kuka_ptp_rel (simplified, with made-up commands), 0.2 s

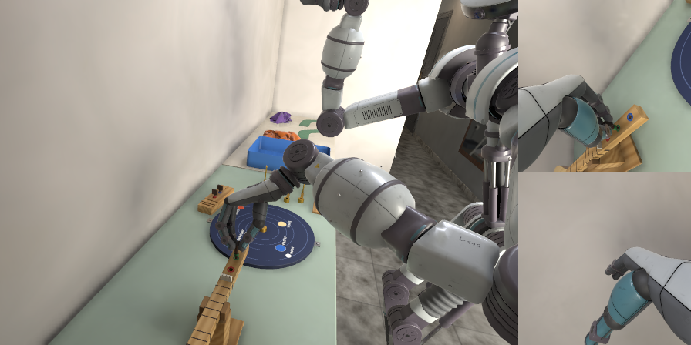R joints 76 12 -5 128 11 -94 97, 704 -169 790, 76 65 -6, 65 -76 5, 119, tips 21 -14 152, 30 130 154, 6 130 155. L joints 43 63 -37 120 19 -83 39, 633 428 173, 2 44 -90, -100 -5 -4, 2, tips 21 -46 152, 33 -69 155, 9 -69 154. Torso joints 513. Base. Camera 484 997 624, 18 -90 -41, -97 -24 10

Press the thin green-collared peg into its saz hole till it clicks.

R: PTP_REL {A1 0.03, A2 -0.03, A3 -0.07, A4 -0.09, A5 -0.06, A6 0.05, A7 0.00}
L: PTP_REL {A1 -0.50, A2 -0.25, A3 -0.22, A4 -0.50, A5 -0.63, A6 0.63, A7 0.22}
L: GRIP(0.3)
